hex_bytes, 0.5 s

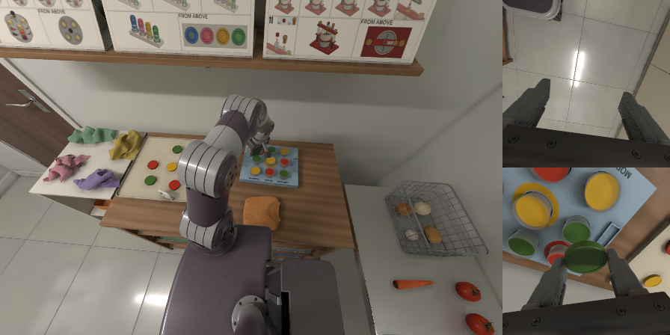R 18 713 559, -14 97 21, -83 0 -56, 56. L -412 650 -474, 0 100 0, -7 0 -100, 94. Base. Head -86 57. Camera 842, 0 84 54, 100 0 0

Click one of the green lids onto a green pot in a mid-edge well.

84B7797EC812813821891800800800800800800000800800800800800
